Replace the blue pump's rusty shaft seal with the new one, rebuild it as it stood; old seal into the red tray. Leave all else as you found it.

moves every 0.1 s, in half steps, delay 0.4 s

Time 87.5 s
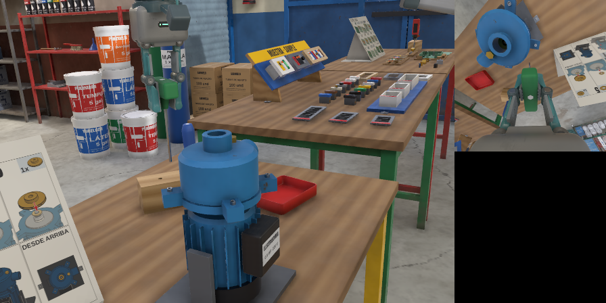C518 R470529409498600502403499476020e495478399

R500502472500650500500
R499502475500646500500
R501502478500628500500
R501500483500602500500
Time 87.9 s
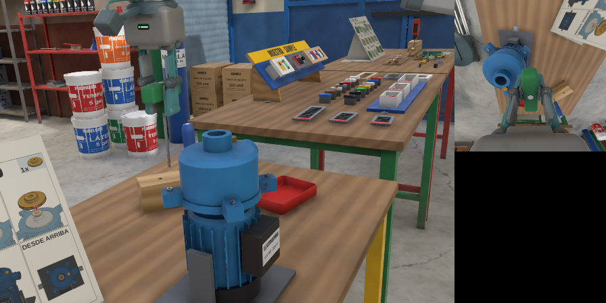C518 R470529404500600503420499559020e493478395

R501500490500564500500
R500500496500532500500
hold
hold
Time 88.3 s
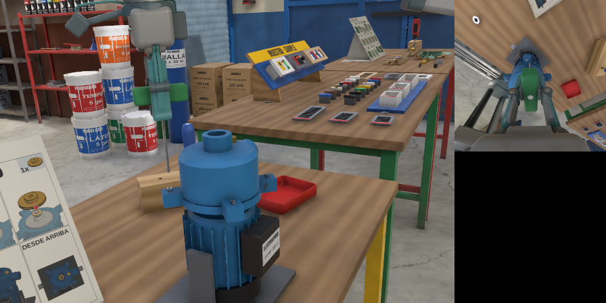C518 R470530400502600502488499599020e492478392

hold
hold
R500518500
R502532499
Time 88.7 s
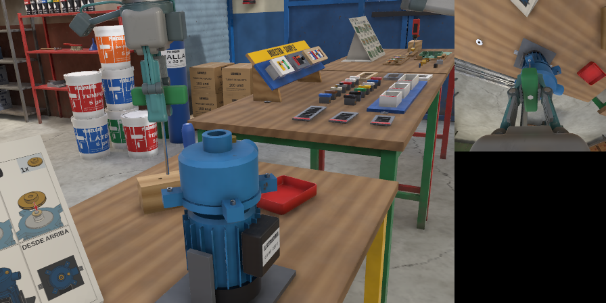C518 R470530399502600501508499600020e492478392

R502534499
R500522500
R500514500
R500512500
hold
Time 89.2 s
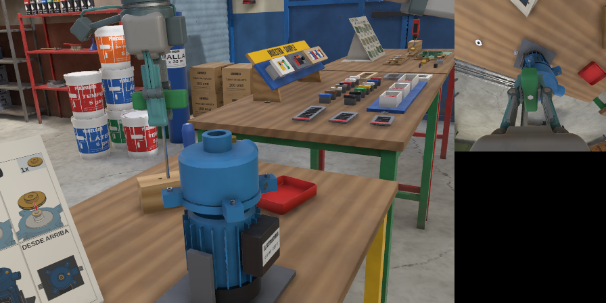C518 R470533399502600501508499600020e493482392

hold
hold
hold
R500506500500466500500
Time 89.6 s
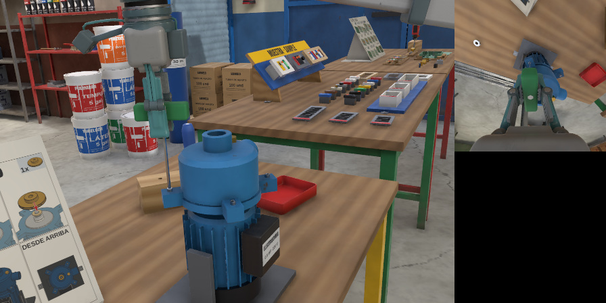C518 R470536399502600501508499600020e493484392

R499508498500430500500
R499508498500392500500
R501508497500370500500
R501508497500356500500
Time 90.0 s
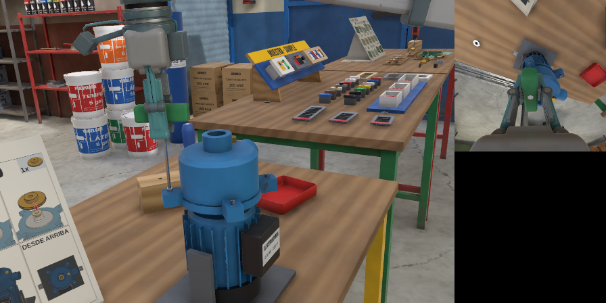C518 R470536399502600501504499600020e493484392

R501508497500350500500
R502508499500348500500
R502508499500348500500
R502508499500348500500
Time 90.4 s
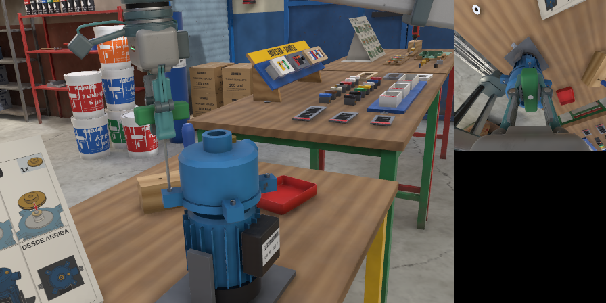C518 R470536398501600502439498580020e494484391

R503508501502348499500
R501508502502348499500
R501508502500348500500
R501508502500348500500
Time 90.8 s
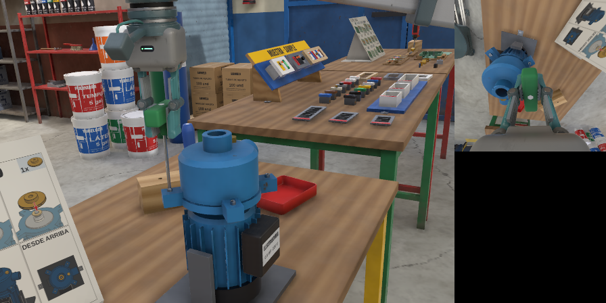C518 R471536398498600502400498504020e495484391

R501508502500348500500
R499508503500348500500
R499508503500348500500
R498506504500348500500
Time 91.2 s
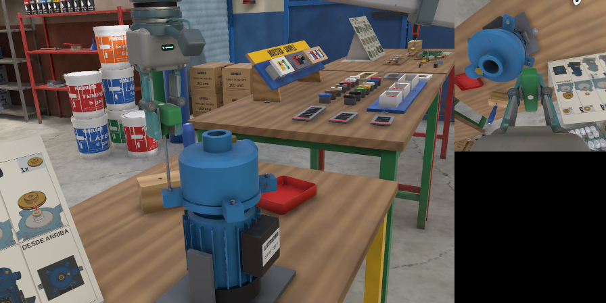C518 R471536398497600500434498425020e496484392

R498506504500348500500
R498506504500348500500
R497506502500350500500
R497506502500350500500
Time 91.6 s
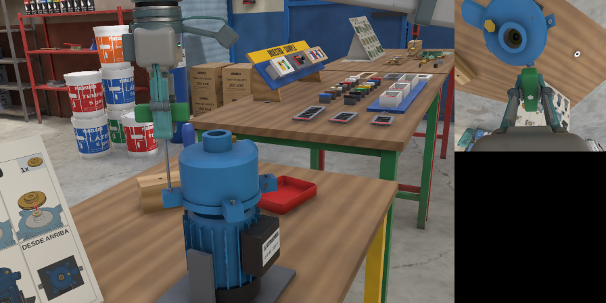C518 R471536399498600498516498401020e496484393

R496504500500348500500
R496504500500348500500
R497504499500348500500
R497504499501348502500
